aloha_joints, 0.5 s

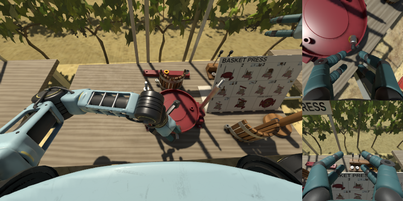R joints 138 104 -113 116 -104 56 -74, 520 -468 397, 88 0 -47, 0 -100 0, 40, tips 19 -28 131, 19 28 131, -19 28 131, -19 -28 131. L joints 63 17 -84 127 -118 85 -33, 255 -81 138, 0 -34 -94, -75 -62 22, 27, tips 19 22 131, 19 -21 131, -19 -21 131, -19 21 131. Torso joints 657. Base. Camera 120 -5 602, 52 -2 -86, -5 -100 0
[1.099, 0.289, -1.465, 2.218, -2.054, 1.478, -0.572, 0.24, 0.019, 0.022, 0.131, 0.019, -0.021, 0.131, -0.019, -0.021, 0.131, -0.019, 0.021, 0.131, 2.401, 1.807, -1.969, 2.021, -1.823, 0.975, -1.291, 0.36, 0.019, -0.028, 0.131, 0.019, 0.028, 0.131, -0.019, 0.028, 0.131, -0.019, -0.028, 0.131, 0.657, 0.000, 0.000, 0.000]

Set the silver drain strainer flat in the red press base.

[1.052, 0.242, -1.548, 2.115, -2.129, 1.415, -0.594, 0.14, 0.019, 0.014, 0.131, 0.019, -0.016, 0.131, -0.019, -0.016, 0.131, -0.019, 0.016, 0.131, 2.402, 1.807, -1.969, 2.022, -1.823, 0.975, -1.290, 0.36, 0.019, -0.028, 0.131, 0.019, 0.028, 0.131, -0.019, 0.028, 0.131, -0.019, -0.028, 0.131, 0.657, 0.000, 0.000, 0.000]
